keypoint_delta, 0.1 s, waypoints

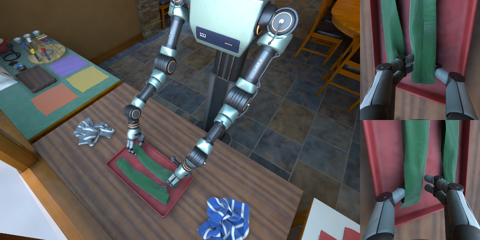R -251 908 494, -1 88 -48, -57 -40 -72, 18, tips 0 -18 145, 12 17 147, -12 17 147. L -37 907 324, -46 88 -12, 57 40 72, 20, tips 0 20 145, 12 -18 147, -12 -18 147. Base. Camera 1724, 0 78 62, 100 0 0

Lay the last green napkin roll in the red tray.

R498500498509504510497497494t500494500i500507500m500507500 L500499500504503506495496494t500505500i500494500m500494500 B500499500
